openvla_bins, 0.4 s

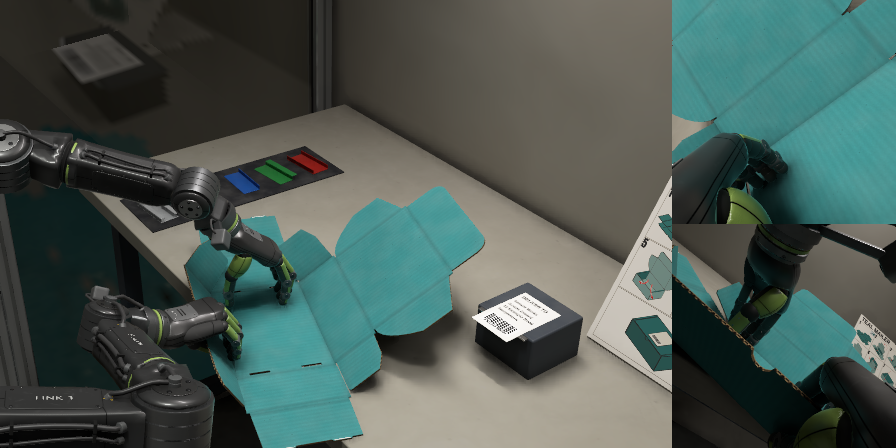R -173 190 1535, 40 62 67, 74 -66 16, 0, tips 14 40 124, 19 53 124, 4 51 125, -12 46 119, -27 52 109. L -132 123 1644, -10 87 48, -95 7 -32, 73, tips 15 -3 124, 21 -91 125, 4 -91 125, -13 -91 122, -28 -93 108. Base. Camera 960, 1 -86 -50

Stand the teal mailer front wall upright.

140 111 158 128 120 123 1 129 128 127 128 128 128 128 128 128 128 128 128 128 128 128 136 110 159 128 120 123 194 128 128 128 128 128 128 128 128 128 128 128 128 128 128 128 128 128 128
